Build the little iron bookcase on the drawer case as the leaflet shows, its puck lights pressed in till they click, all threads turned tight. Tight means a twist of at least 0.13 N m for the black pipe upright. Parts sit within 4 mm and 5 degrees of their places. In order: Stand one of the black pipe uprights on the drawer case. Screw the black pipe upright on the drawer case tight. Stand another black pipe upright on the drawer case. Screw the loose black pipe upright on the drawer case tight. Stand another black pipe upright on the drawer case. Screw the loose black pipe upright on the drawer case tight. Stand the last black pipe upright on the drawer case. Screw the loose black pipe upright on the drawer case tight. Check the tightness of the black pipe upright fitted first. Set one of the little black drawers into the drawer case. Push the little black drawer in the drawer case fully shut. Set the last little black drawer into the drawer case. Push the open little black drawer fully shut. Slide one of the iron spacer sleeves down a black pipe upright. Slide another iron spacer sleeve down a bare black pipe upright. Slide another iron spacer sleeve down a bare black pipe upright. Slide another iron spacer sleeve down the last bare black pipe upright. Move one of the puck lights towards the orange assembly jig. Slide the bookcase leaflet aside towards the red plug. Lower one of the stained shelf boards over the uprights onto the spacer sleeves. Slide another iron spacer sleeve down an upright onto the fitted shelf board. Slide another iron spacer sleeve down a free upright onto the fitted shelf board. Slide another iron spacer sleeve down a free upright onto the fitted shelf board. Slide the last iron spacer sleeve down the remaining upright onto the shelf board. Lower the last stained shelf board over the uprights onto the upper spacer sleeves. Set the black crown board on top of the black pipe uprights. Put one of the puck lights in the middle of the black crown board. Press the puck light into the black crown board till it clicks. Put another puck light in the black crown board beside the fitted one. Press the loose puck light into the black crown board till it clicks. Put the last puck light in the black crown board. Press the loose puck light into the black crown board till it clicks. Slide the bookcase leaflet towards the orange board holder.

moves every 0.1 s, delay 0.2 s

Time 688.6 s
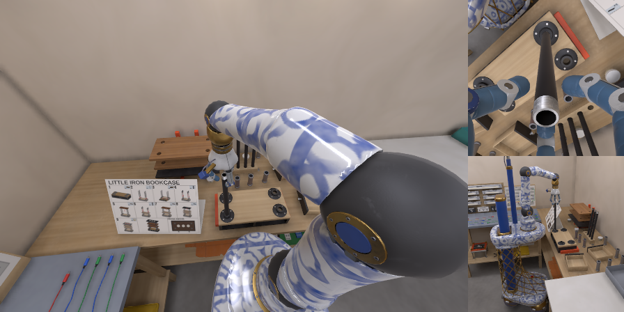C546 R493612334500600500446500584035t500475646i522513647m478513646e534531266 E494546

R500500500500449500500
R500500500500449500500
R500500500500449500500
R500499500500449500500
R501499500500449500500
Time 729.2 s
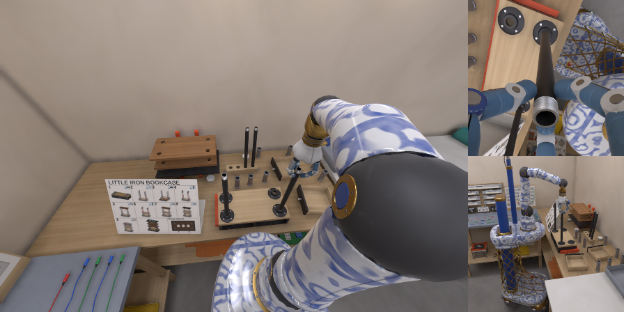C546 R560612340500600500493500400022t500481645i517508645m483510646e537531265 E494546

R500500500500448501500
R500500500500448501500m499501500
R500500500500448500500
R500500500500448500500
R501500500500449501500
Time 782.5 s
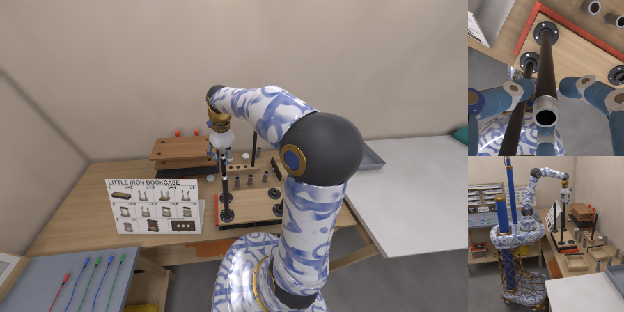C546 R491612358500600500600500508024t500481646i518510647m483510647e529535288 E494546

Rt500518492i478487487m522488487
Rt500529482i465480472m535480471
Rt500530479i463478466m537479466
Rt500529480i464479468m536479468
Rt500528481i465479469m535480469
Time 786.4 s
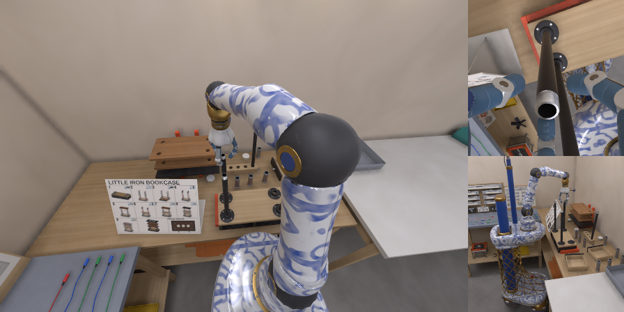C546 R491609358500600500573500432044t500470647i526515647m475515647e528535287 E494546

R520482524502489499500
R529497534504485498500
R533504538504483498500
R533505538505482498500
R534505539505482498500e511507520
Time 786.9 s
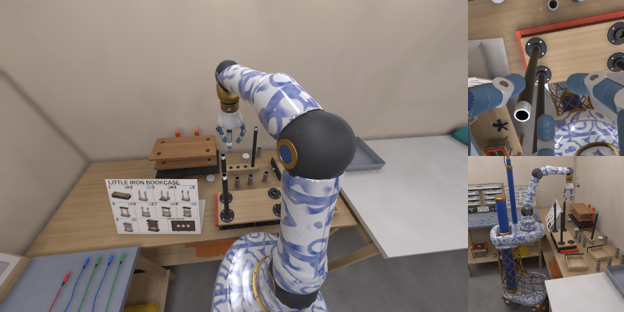C546 R501599370502600505584501446044t500470647i526515647m474515647e529536291 E494546

R533504538505483498500
R534505538505483498500
R533505538505482498500
R532505538505482498500
R532507540506483498500
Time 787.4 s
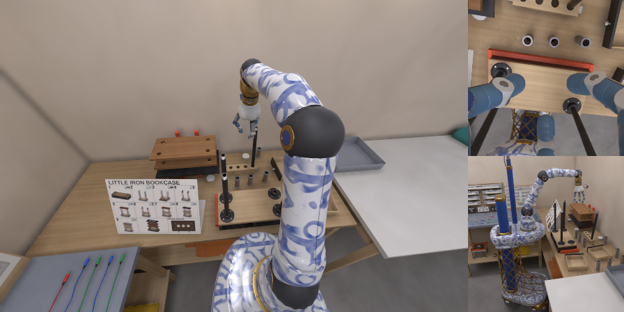C546 R519602391502599513597501477044t500470647i526515647m474515647e534540303 E494546

R528512542505485498500
R523517543504488498500
R514524543503492499500
R506528542503495500500
R501527536
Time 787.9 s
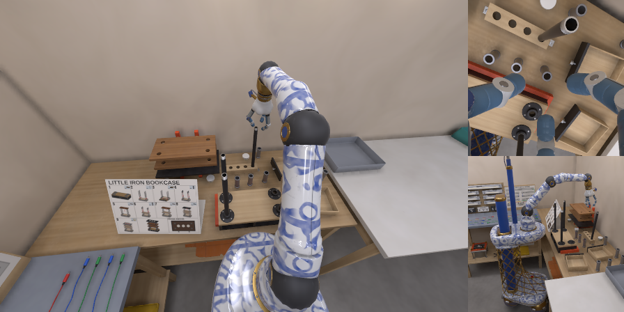C546 R534608414501598520600498505044t500470647i526515647m474515647e540551318 E494546

R498523528
R497513515
R499504505
hold
hold
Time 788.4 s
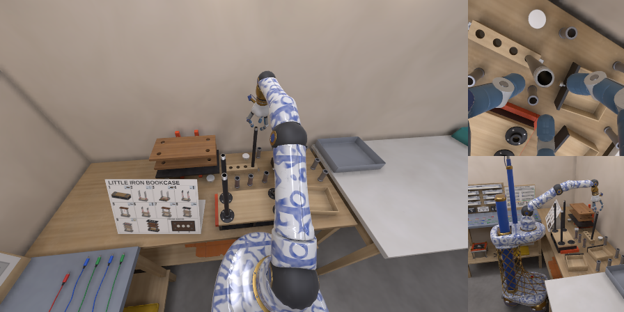C546 R534620428500598522600498508044t500470647i526515647m474515647e539568334 E494546

R496511503500499500500
R494522506
R496526507500499500500
R498523505
R499514503
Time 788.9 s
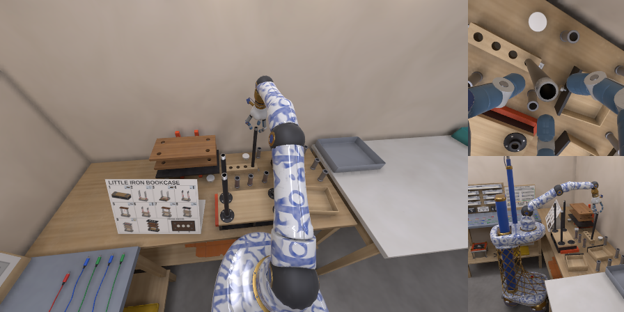C546 R533625430500598522600498509044t500470647i526515647m474515647e539570335 E494546

hold
hold
hold
Rt500505500i495497500m505497500
Rt500511500i490494500m510495500
Rt500512500i490494500m510494500
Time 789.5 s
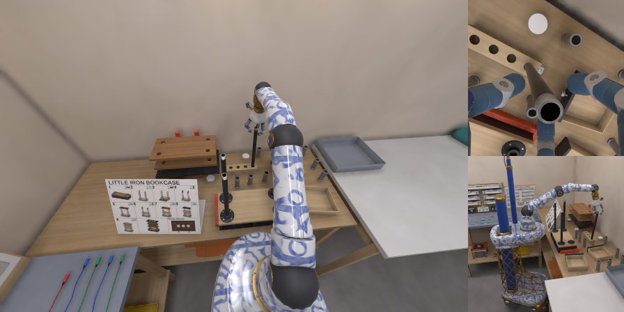C546 R532631431500598522600498509043t500470647i526515647m474515647e538572336 E494546

Rt500509500i492495500m508496500
Rt500509497i489493495m512493495
Rt500518490i477487485m524486484
R500500500t500522487i474485480m528483479
Rt500520488i476487483m526484481
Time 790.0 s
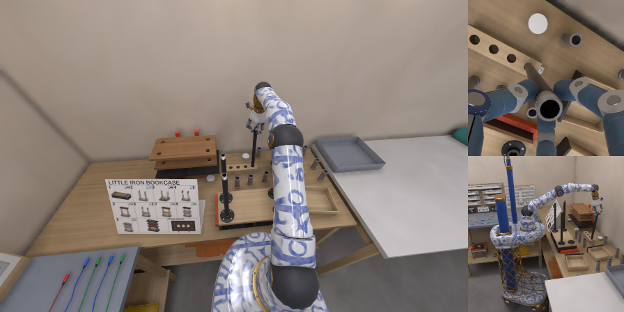C546 R532631431500598522600498509018t500483646i514508646m485509647e538572336 E494546

Rt500520488i475486482m526483480
hold
R500492498501500500500
R500481494502500500500
R501467490503500500500t500522487i473485480m528482478
R501458487503500500500t500525484i470484476m531480474
R501452485503499500500t500528481i468482472m534478470
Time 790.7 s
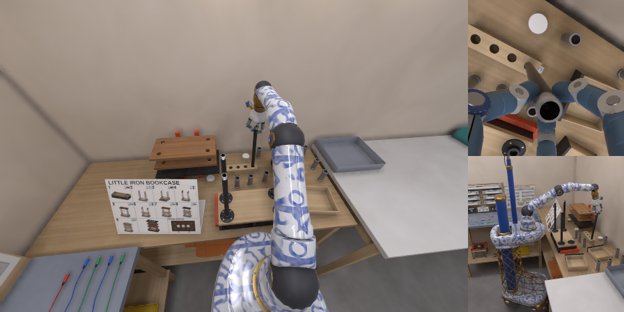C546 R532628430500597523600498509015t500484645i513507645m486509645e539569334 E494546

R501448483503498500500t500529480i467481470m536478467
R502454478501493499500i468481472
R504469473499487498500e510480479
R505483472497483498500e512481478
R506491472497481497500e510483480
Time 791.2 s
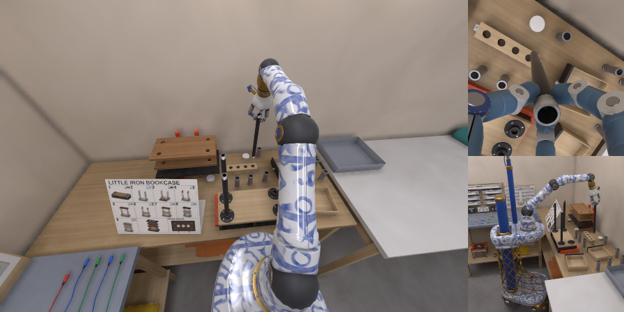C546 R533603421499596528599497514014t500485645i511508644m485508646e539556324 E494546

R506495473496481497500e508486481
R506496474496481497500
R506496474496481498500
R505497473496481498500
R505496473497482497500i470480473m537478466
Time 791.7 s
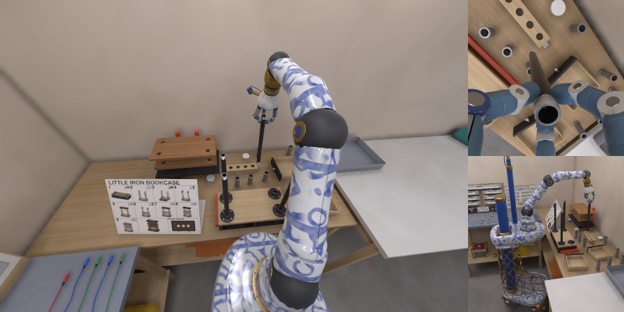C546 R536599407496597522588493547014t500485645i511508644m485508646e544547312 E494546

R506496474497482497500
R506496474496481497500
R506497474496481497500
R505498474496482497500
R504498474496483497500
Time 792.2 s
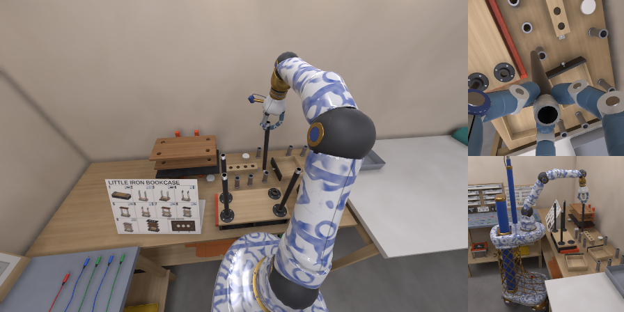C546 R539598392494599515565493575014t500485645i511507644m485508646e546541302 E494546

R505499476496483497500
R505501477497483498500
R505502477497483498500
R505502477497484497500
R504504478497485497500
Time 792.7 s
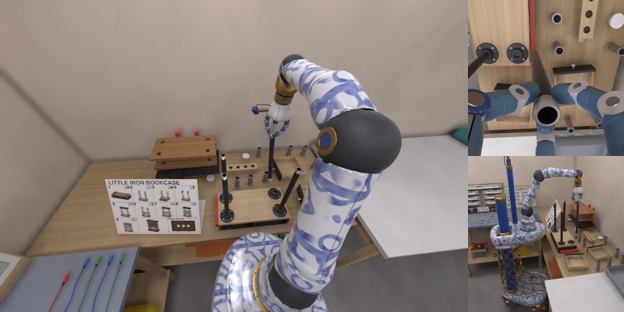C546 R542598378496600507536495593014t500485645i511507644m485508646e545536292 E494546

R504505478497485497500
R504504481497487498500t499528480i470480474
R503503485497490498500
R502503490498493498500
R501502496
